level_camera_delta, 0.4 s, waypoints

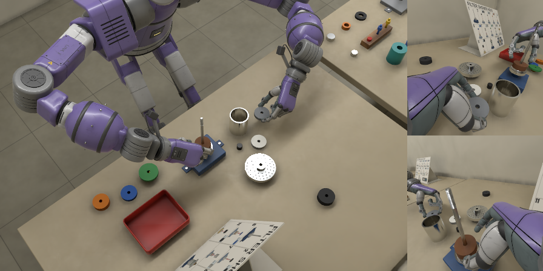R -34 1047 632, 28 77 58, 90 0 -43, 34, tips 14 13 124, 15 81 125, 6 44 74, -10 40 66. L 165 1088 780, -64 76 -5, -8 0 100, 26, tips 15 -18 125, 15 -75 125, 6 -44 67, -10 -41 59. Base. Camera 1142, -2 84 54, 100 2 0

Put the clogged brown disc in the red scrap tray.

R508516516500500500499t500500500i500500500m500500500r500500500 L504542503500500500485t501495499i501506499m500500500r500500500 B500500500
